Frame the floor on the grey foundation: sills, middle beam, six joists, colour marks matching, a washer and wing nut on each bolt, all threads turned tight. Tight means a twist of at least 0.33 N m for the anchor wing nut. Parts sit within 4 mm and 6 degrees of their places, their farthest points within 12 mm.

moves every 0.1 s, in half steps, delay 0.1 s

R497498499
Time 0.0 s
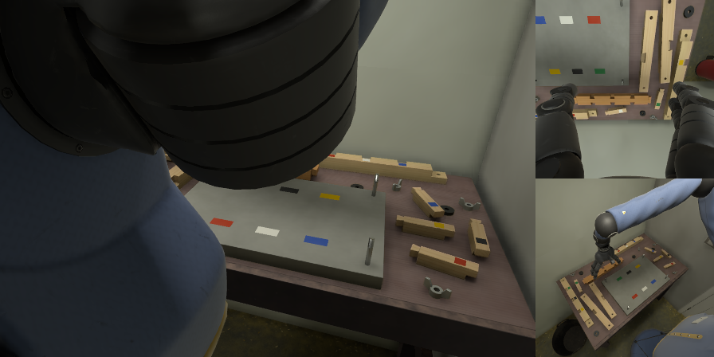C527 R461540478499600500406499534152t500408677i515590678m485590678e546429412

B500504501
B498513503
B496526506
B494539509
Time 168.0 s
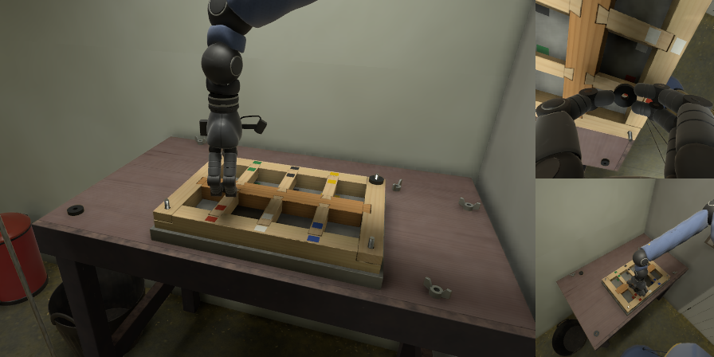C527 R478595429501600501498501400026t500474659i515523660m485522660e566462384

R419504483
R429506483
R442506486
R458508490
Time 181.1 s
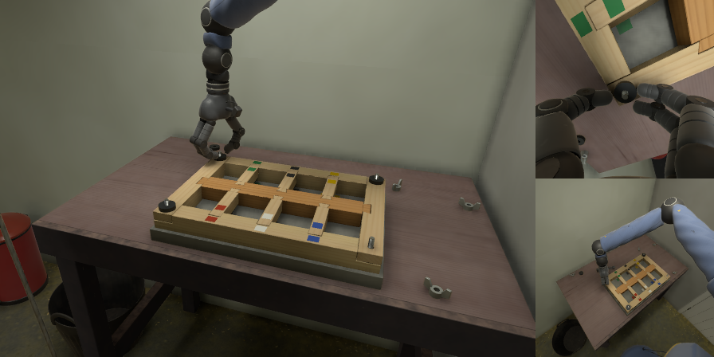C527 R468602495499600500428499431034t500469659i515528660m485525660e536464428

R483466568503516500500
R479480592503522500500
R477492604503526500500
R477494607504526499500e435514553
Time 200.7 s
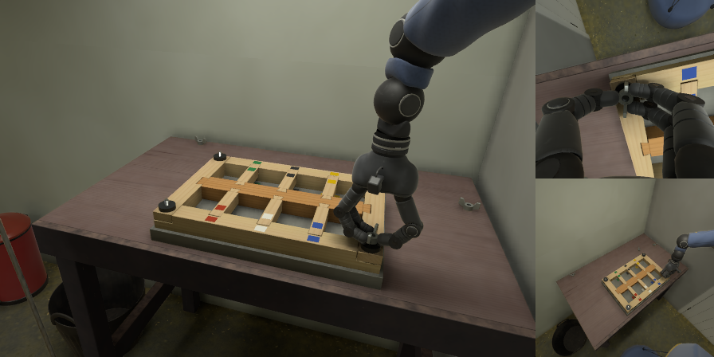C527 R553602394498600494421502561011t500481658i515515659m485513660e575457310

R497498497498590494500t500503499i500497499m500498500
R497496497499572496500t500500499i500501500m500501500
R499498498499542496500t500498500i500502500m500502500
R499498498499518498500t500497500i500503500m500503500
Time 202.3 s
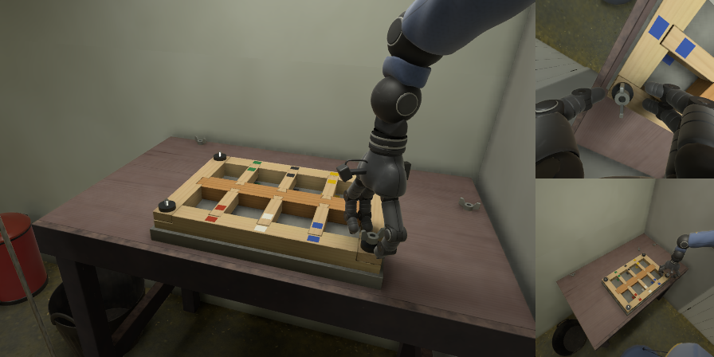C527 R551601395499600497478502598061t500457669i515541670m485541670e575457309

R453480534502474499500t500499501
R464488545500470500500
R488494551500468500500
R517498546500468500500t500503499
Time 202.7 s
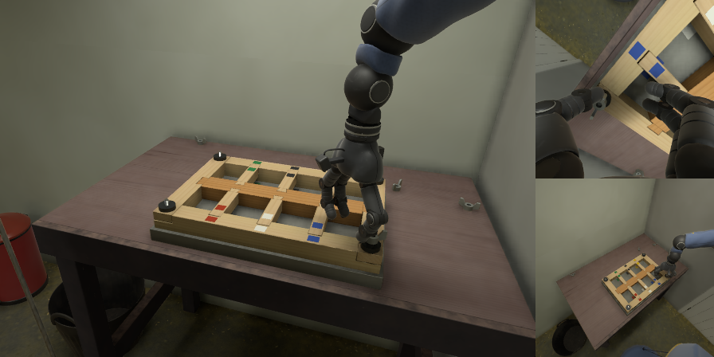C527 R543598403501600500461500592063t500455669i515541670m485541670e576458316

R537498524500466500500t500504499
R552498494501466502500t500504499
R544498462501466502500t500502500
R522498435500466500500
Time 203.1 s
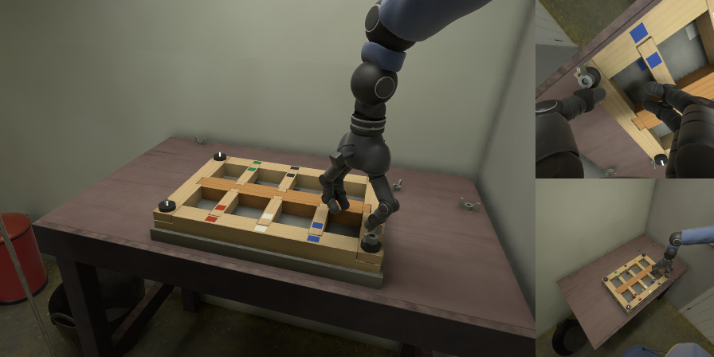C527 R549598409500600500440500580059t500460668i515541670m485541670e576458318

R493498425500466500500t500498500
R461498434500466500500t500497501
R439498454500466500500e494498471
R429498483500466500500t500497501
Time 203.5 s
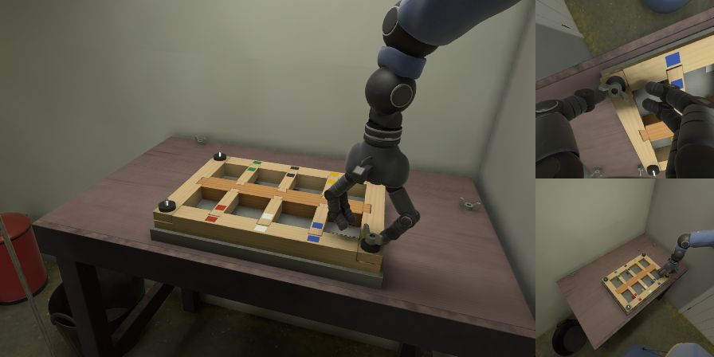C527 R549598396500600500422500563059t500460668i515541670m485541670e575455307

R436498513500468500500
R455498540500468500500
R484498550500466500500t500502499
R517498546500466500500t500503499
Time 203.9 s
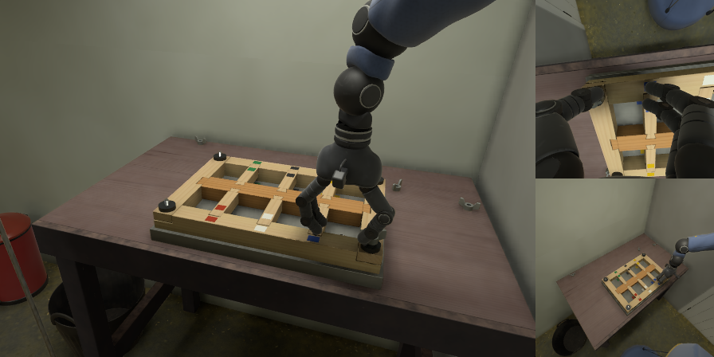C527 R537598397500600501409500542064t500455669i515541670m485541670e576457312

R540498527500466500500t500504499
R557496497500466500500
R555498466501466502500
R537498438501468502500t500498500
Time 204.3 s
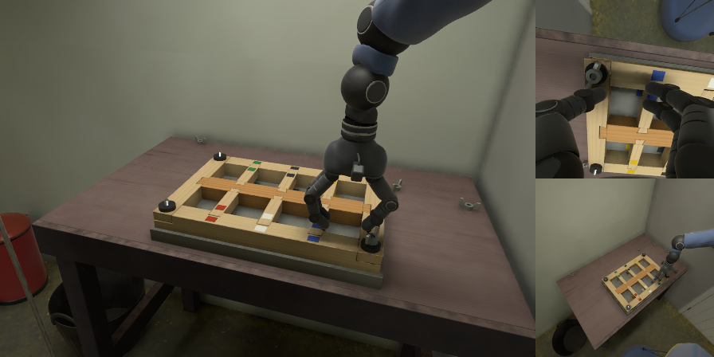C527 R544598402500600500402500519059t500460668i515541670m485541670e576457315

R509498426500468500500e487488428
R478498425500466500500t500497501
R453498446500466500500
R439498473500468500500
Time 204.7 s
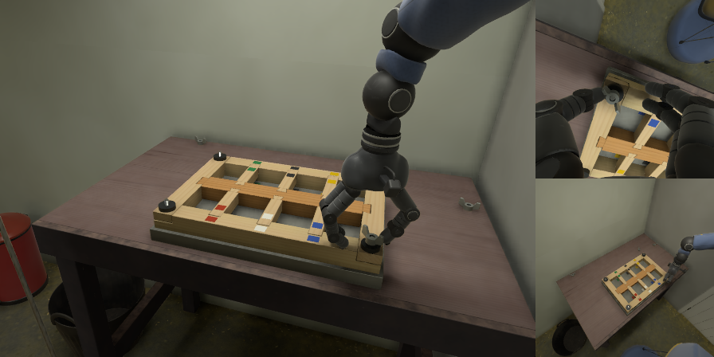C527 R547599389500600501400500494061t500457668i515541670m485541670e574455301

R441498507500468500500
R457498533500466500500
R487498547500466500500t500503499
R518498550500466500500
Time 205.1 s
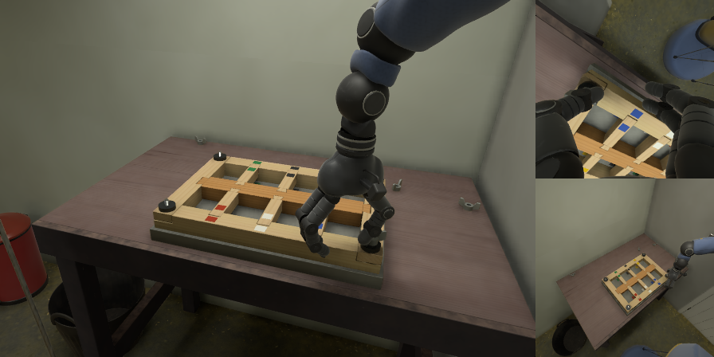C527 R537599388500600500404500471063t500455669i515541670m485541670e575455305

R545498533500466500500t500501500
R565498506500466500500
R564498471500468500500
R550496444500468500500e490486434
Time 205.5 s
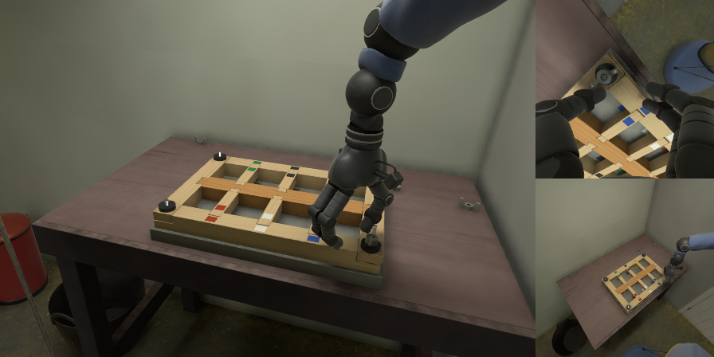C527 R544599395500600500414500448059t500459668i515541670m485541670e575456308

R525496430500466500500t500498501e484486430
R494496430502466499500e485484437
R466498443502468499500t500499500e489488455
R446498469500468500500
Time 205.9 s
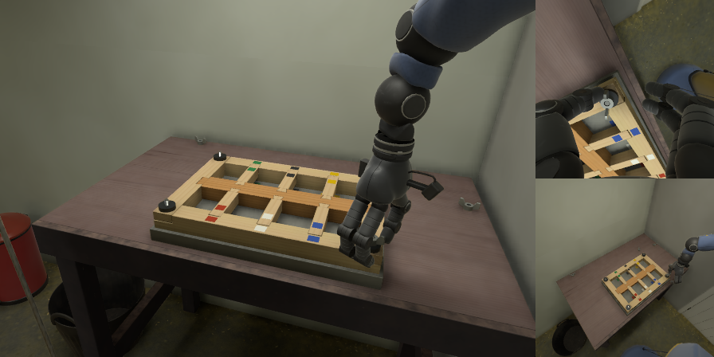C527 R551599383500600501430500429062t500456669i515541670m485541670e572453295

R446498500500466500500t500502499
R458498531498466501500t500504499
R480498548500470500500
R504500549500474500500
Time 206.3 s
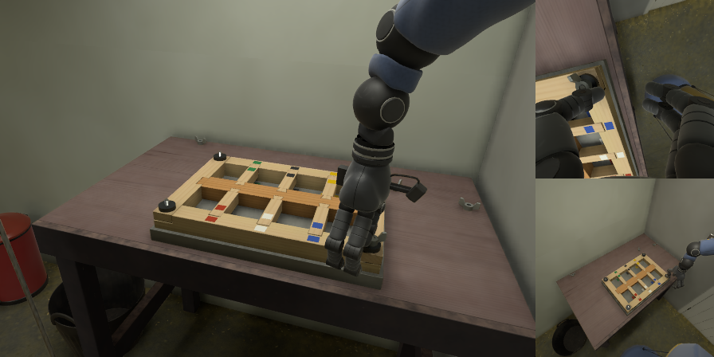C527 R542599381500600501448501414061t500458668i515541670m485541670e573453297

R515500537500490500500
R513498528500514500500
R508496519500532500500t500498500
R504496515500538500500t500497501
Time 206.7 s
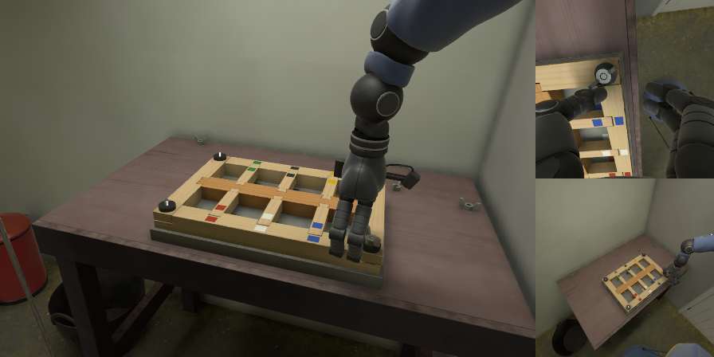C527 R543599390500600501454501411058t500460668i515541670m485541670e574454304

R503498513500540500500t500496501
R502498512500540500500
R499498508500532500500t500496501
R500498503500518500500t500495501
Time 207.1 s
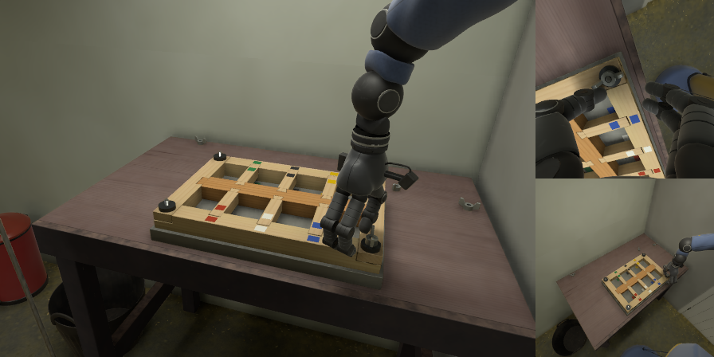C527 R544599393500600501432500427059t500460668i515541670m485541670e575455306

R500498500
Rt500494501
hold
R503496500500508500500
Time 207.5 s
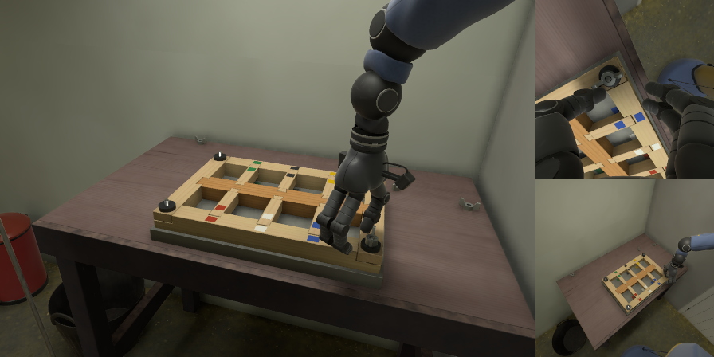C527 R544599393500600501427500432059t500459668i515541670m485541670e575455307

R505496503500522500500
R508498506500534500500t500495501
R509498508500540500500
R512496505500542500500t500494501
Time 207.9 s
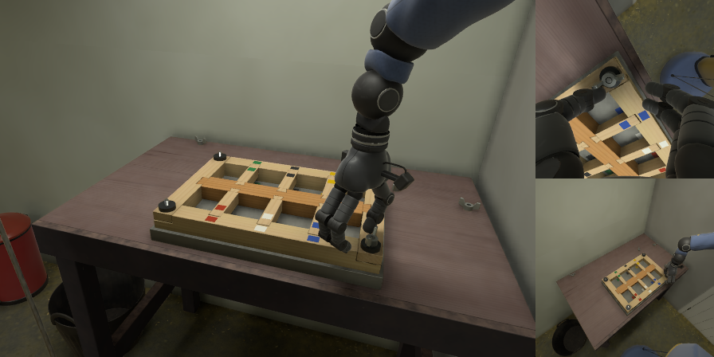C527 R545599394500600501419500442060t500459668i515541670m485541670e575455308

R513498503500542500500
R512498498500534500500t500492501e496504493
R509498495500520500500
Rt500491501
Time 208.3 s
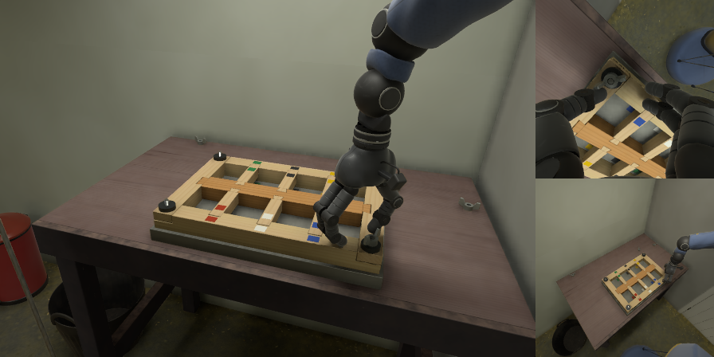C527 R546599396500600501406500465058t500460668i515541670m485541670e575456309

Rt500490501
Rt500489501
R502498493
R494496499t500488501
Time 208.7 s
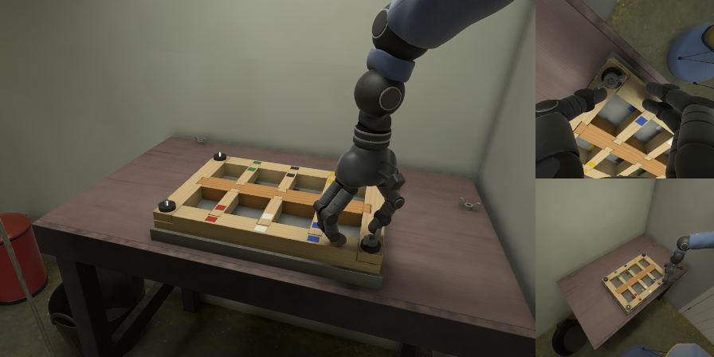C527 R546599397500600501406500467058t500460668i515541670m485541670e575456308

R487496503
R478494505t500491501
R475488505t500496501
R483478504t500503500
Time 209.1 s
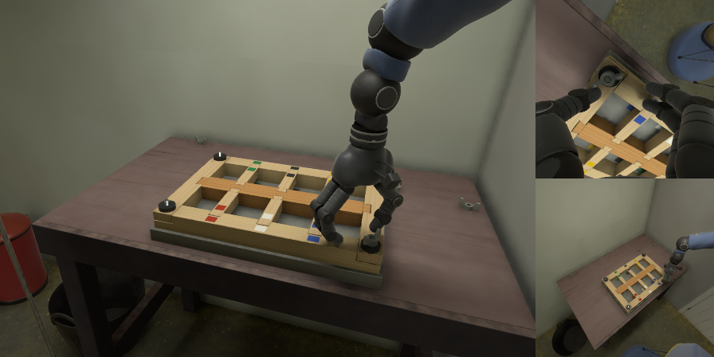C527 R544599397500600501405500468069t500450669i515541670m485541670e575456310

R495462507500502500500t500508500
R506442513500506500500t500508499
R519438533500512500500
R539454564499522498500
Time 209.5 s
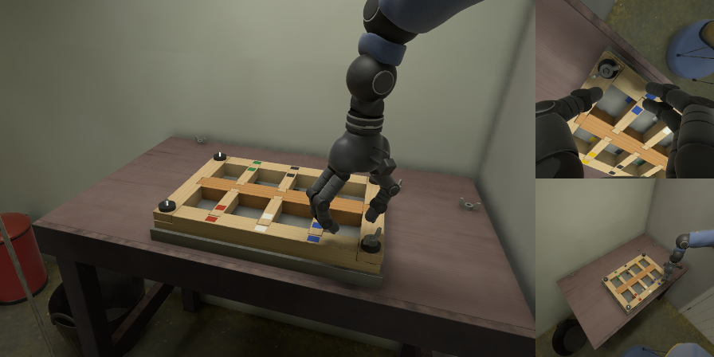C527 R543592399500600501405500470063t500455669i515541670m485541670e575456309

R553474586499530498500t500501500
R558488600499534498500
R559496597500534500500t500505495i500492490m500493490
R559496597500534500500t500512490i500488490m500488490
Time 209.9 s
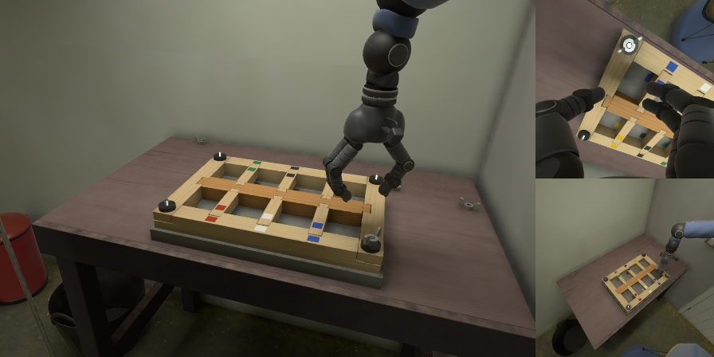C527 R553586415500600500401500489061t500457668i515541670m485541670e576457319

R557496595500534497500i500489492m500489492e503510586
R557496595500534497500t500507495i500491498m500491497e498506589
R557496595500534497500i500495500e495504589
R559498594500534497500t500503500i500496500
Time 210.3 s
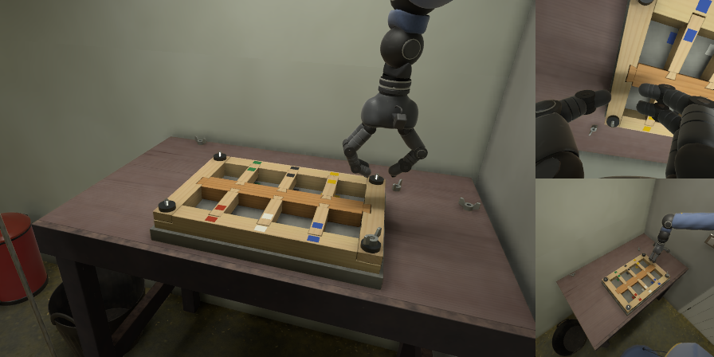C527 R566586436499600500401499513037t500469659i515528660m485529660e577459336

R559496597502534499500t500505500m500498500
R557496595502534499500t500504500
R555500592502534496500
R554506591502532496500
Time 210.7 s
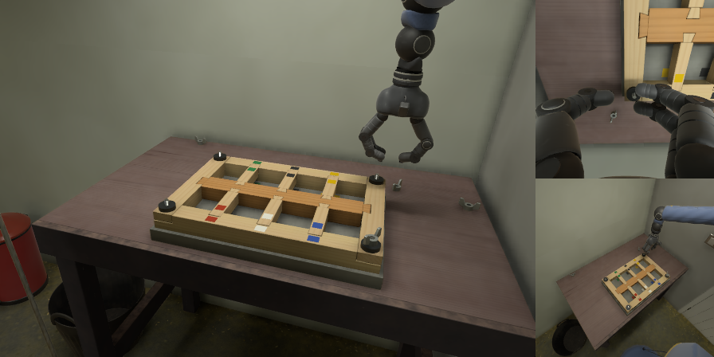C527 R578586456498600500407499537029t500473659i515525660m485525660e574461355

R551514585500530497500
R547524580500528497500e466520603
R543536571502526496500
R537546560502522496500
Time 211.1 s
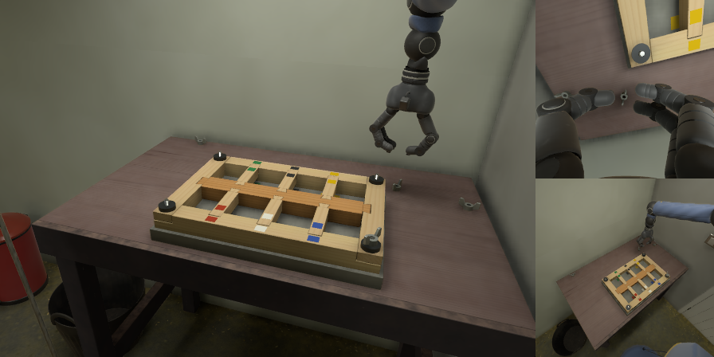C527 R589589475499600499418499557028t500474659i515525660m485525660e569465375

R530556546502516499500
R519562533503512497500
R512564518502508496500
R506562511502504496500
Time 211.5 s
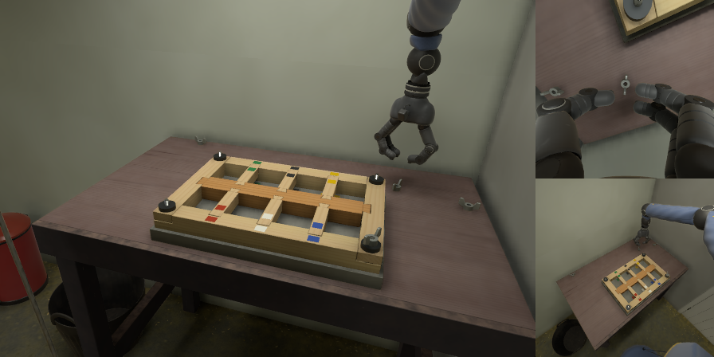C527 R596601486499600500426499568028t500474659i515525660m485525660e562472390

R503550503502502499500
R500534500
R499516498
R495506497
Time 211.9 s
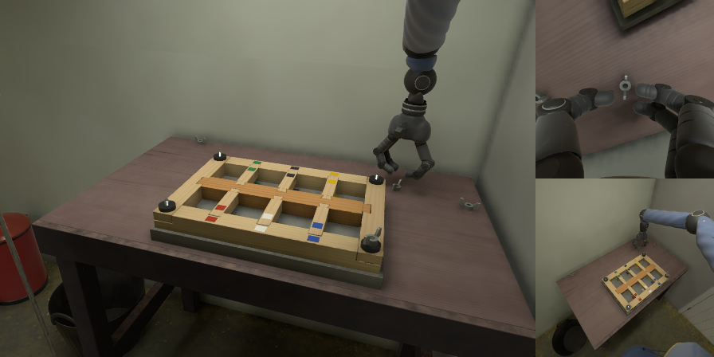C527 R598612488499600500428499569028t500474659i515525660m485525660e558479396

hold
R497496497
hold
R497500497
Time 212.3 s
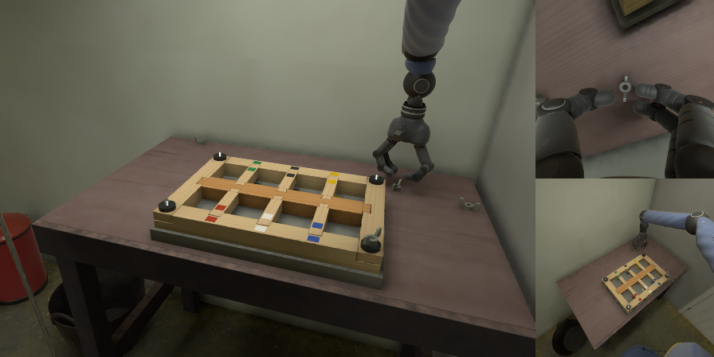C527 R598613488500600501428499569028t500474659i515525660m485525660e558479396

R497508497
R497518497
R497524497
R496526495
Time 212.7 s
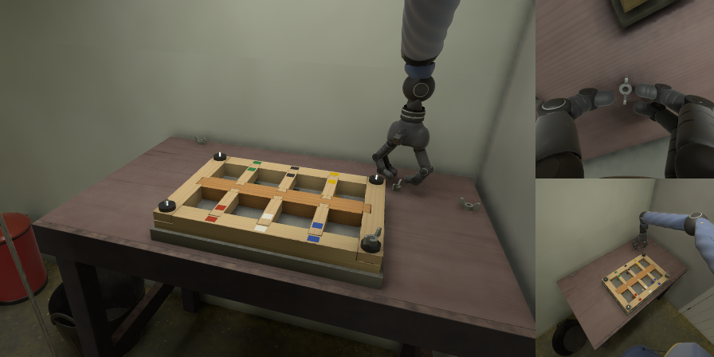C527 R598616488500600501428499569028t500474659i515525660m485525660e557481396

R496526495
R497522497t500504500i500495500m500495500
R499516498
R497510497i500495500m500495500
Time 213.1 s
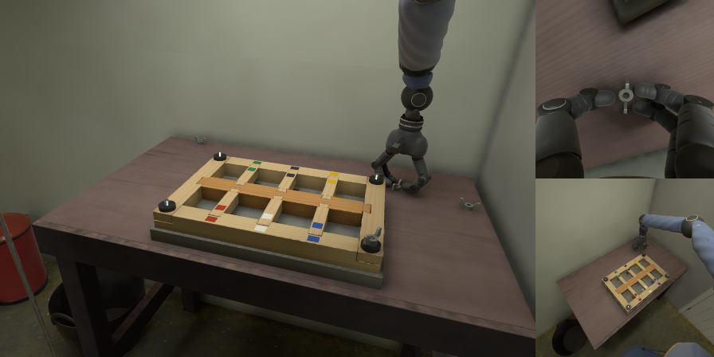C527 R598622487500600500428499569025t500475659i515522660m485523660e555484398

R496504495t500503500i500495500m500495500
Rt500503500i500495500m500495500
Rt500503500i500495500m500495500
Rt500500501i500499500m500495500
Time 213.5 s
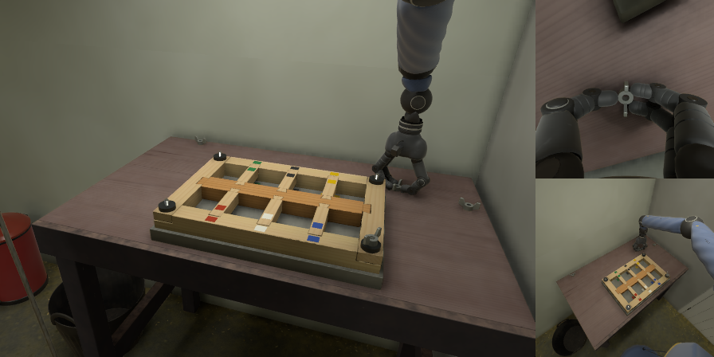C527 R598624487500600501428499569015t500479659i515517660m485517660e555486399

Rt500498500m500495500
Ri500501500m500495500
Rt500503499i500497499m500499499
Rt500507497i500495498m500498498
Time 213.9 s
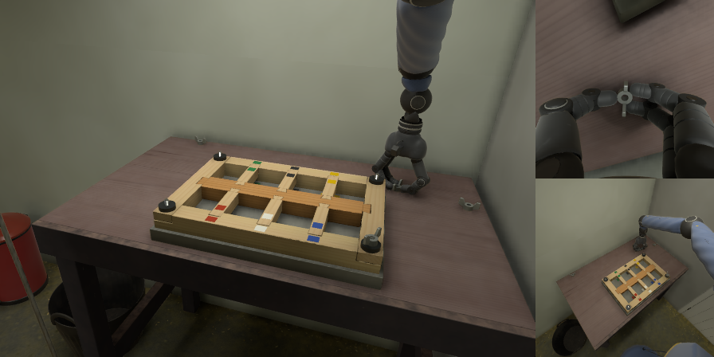C527 R598624487500600501428499569014t500478658i515517660m485512660e555486399

Rt500510496i500493497m500496497
R497498497
R497494497t500508497i500492497m500495498
R497484497
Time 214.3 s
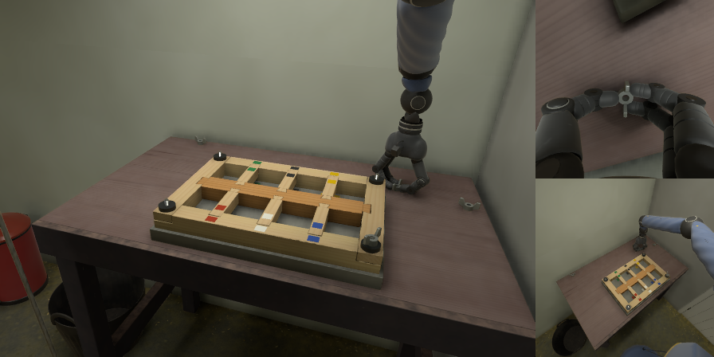C527 R598624487500600501428499569011t500481658i515516660m485513659e555486399

R497466497
R495442497499498498500m500494497e506472501
R491420495500494500500e514458489
R485402489500490500500e522450477
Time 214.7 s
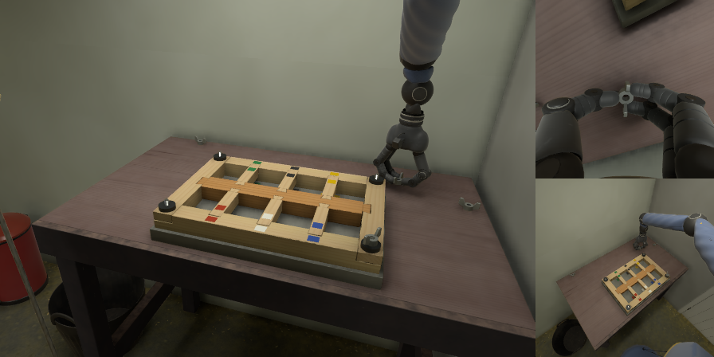C527 R597616487500600500427500568011t500481658i515516661m485512660e557482396

R476402481500482500500
R466414474500472500500
R458438467498466501500
R457462466498464501500
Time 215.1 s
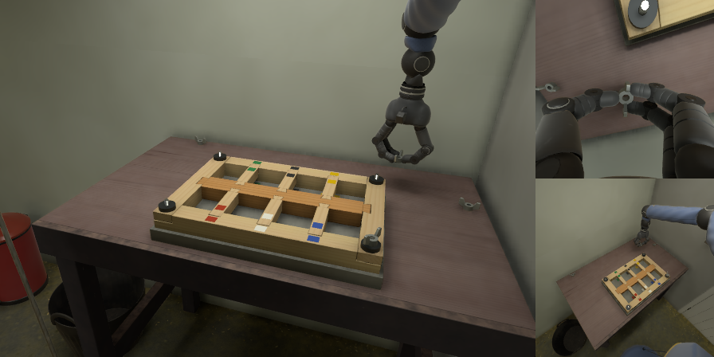C527 R592598483501600501417500557011t500481658i515516661m485512660e564470386

R455482467498462501500
R455492467498462501500
R457498466498464501500i500491495
R461500468498468501500
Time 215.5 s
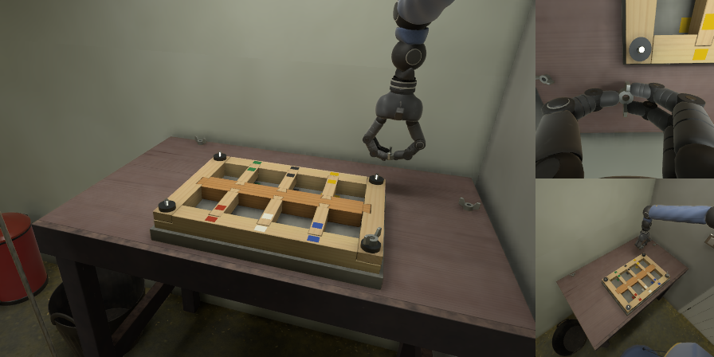C527 R583595477501600501405501532011t500481658i515516661m485512660e568466377

R464504472500472503500
R469506478500476503500
R479508484500484500500
R485508489500490500500
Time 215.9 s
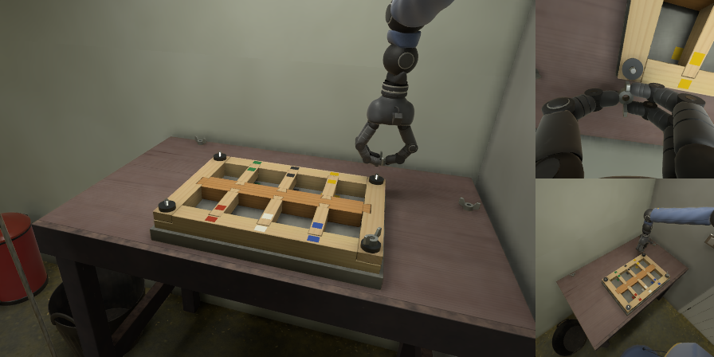C527 R577597472500600500401500514011t500481658i515516661m485512660e570466372

R492506494
R496502495
hold
hold
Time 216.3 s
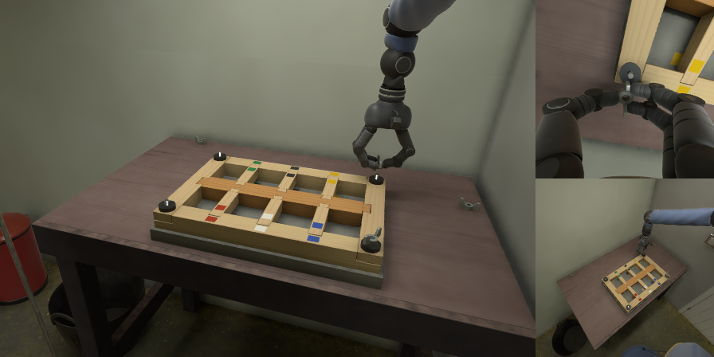C527 R576598470500600500401500511011t500481658i515516661m485512660e570466371

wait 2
R494496489500500503500e499498508
R489496478498500507500
R489498468498500510500
R488500466498500510500
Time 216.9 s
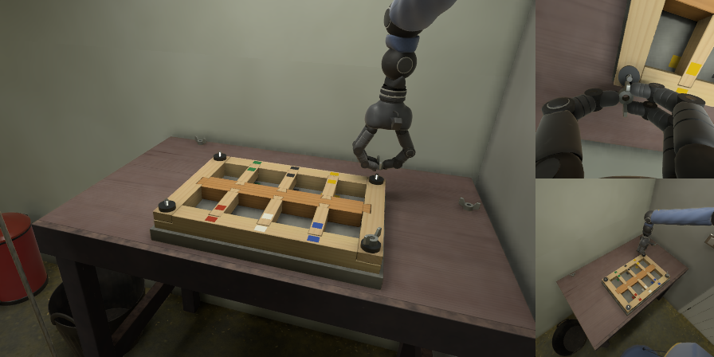C527 R575598469498600500401498511011t500481658i515516661m485512660e571465370

R490502475498500507500
R494506487498500504500
R496508495
R496510498
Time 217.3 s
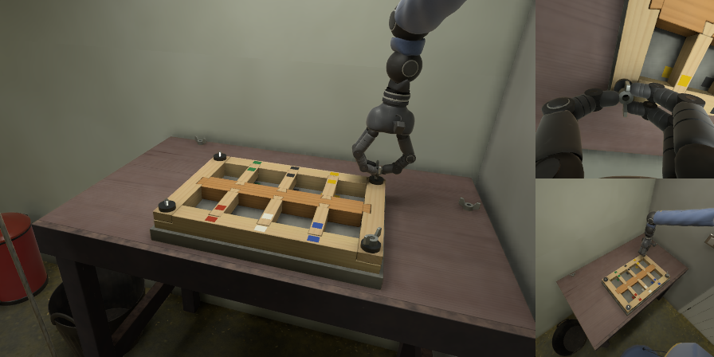C527 R574600464493600498401493511011t500481658i515516661m485512660e571466368

R497508500
R499506498
R499502498
hold
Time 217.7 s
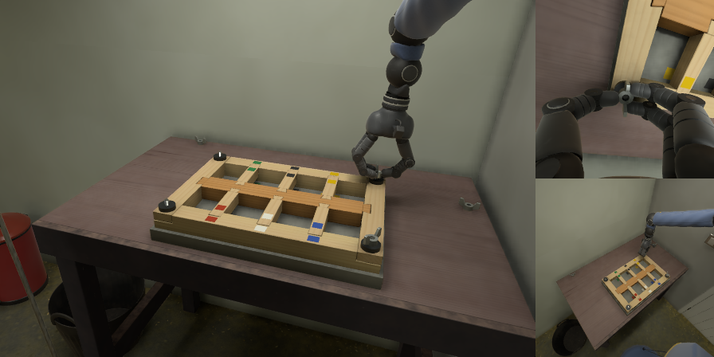C527 R574602464492600498401492511010t500481658i515516660m485512659e571466368

hold
R499502498499524498500
R499502498496550498500
R497502497494574499500
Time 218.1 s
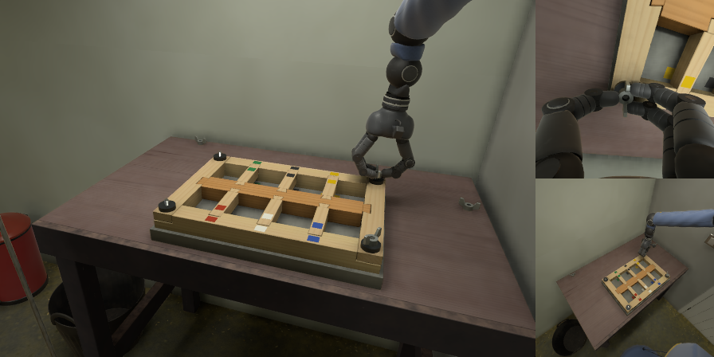C527 R574602464492600498402493516010t500481658i515516660m485512659e571467368

R499500496493590498500e498510504
R499500496492600496500
R499500496492602496500t500507498i500490495m500496499
R497500497493602498500
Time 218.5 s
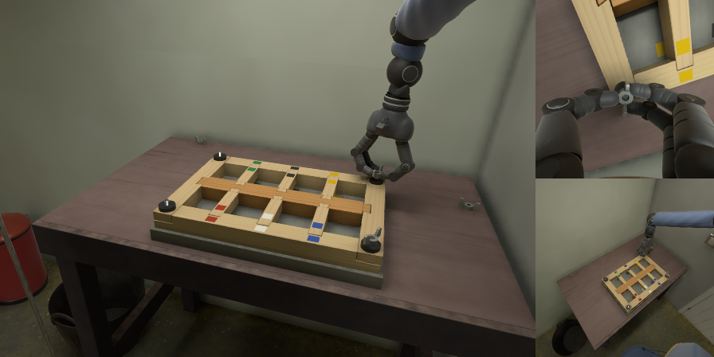C527 R574602463492600498428496569010t500481658i515516660m485512659e571468367

R496500495492604499500
R496500495490602498500e496512511
R496502495490602498500
R495502497492602496500t500506497i500492495m500497499
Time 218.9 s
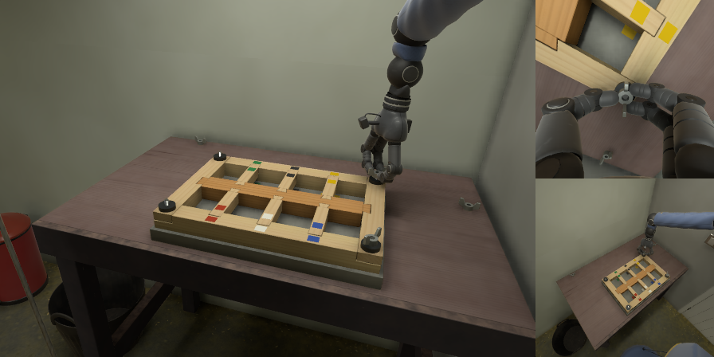C527 R574602463492600499492501600011t500480659i515516660m485512659e571470366

R496500495493588498500t500503499i500496499m500499500
R496498495494570499500t500500499i500501500m500501500
R496498495496544501500t500499500i500502501m500502500
R496500495497518500500t500497499i500504500m500503500
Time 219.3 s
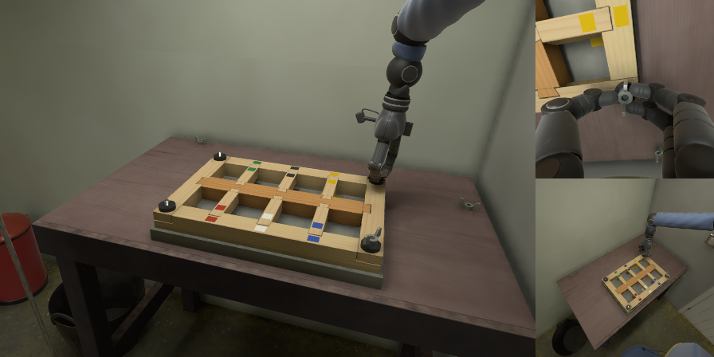C527 R574602463492600499552505585012t500479659i515516660m485512659e571472365

R496498498t500496500i500505500m500504500
Rt500490500i500511500m500515501
Rt500485503i500517502m500523503
Rt500484509i500517508m500521509
